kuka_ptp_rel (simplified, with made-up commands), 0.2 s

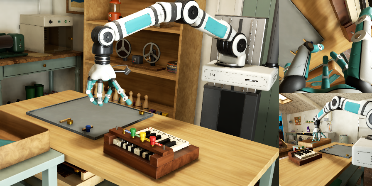R joints 28 59 50 0 71 -17, 696 -336 968, 0 0 -100, 98 -19 0, 27, tips 0 -21 146, 110 -36 132, 13 18 147, -13 17 146, -113 -36 129. Torso joints 703. Base. Camera 1770 366 1358, -86 -43 -26, -46 89 5

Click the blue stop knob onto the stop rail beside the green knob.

PTP_REL {A1 3.23, A2 2.45, A3 -2.26, A4 0.09, A5 -0.12, A6 -4.07}
GRIP(27.0)
